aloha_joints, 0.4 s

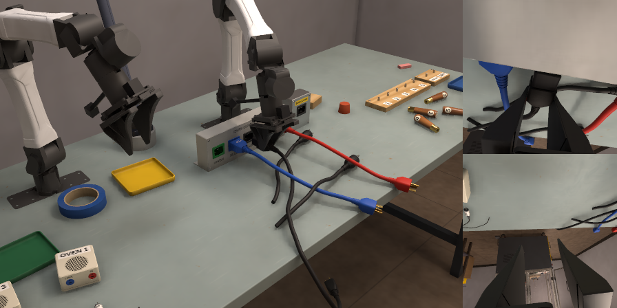R joints 20 -10 98 57 90 0, 362 -190 211, 55 20 -81, -35 94 -1, 52. L joints 19 2 117 48 94 20, 330 204 55, 23 -1 -97, -2 100 -2, 33. Camera 1220 -617 713, -68 54 -49, 63 78 -3
[0.329, 0.032, 2.044, 0.841, 1.637, 0.346, 0.44, 0.354, -0.178, 1.705, 0.992, 1.576, -0.003, 0.70]

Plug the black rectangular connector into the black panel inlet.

[0.330, 0.026, 2.049, 0.850, 1.645, 0.366, 0.31, 0.354, -0.178, 1.705, 0.992, 1.576, -0.003, 0.70]
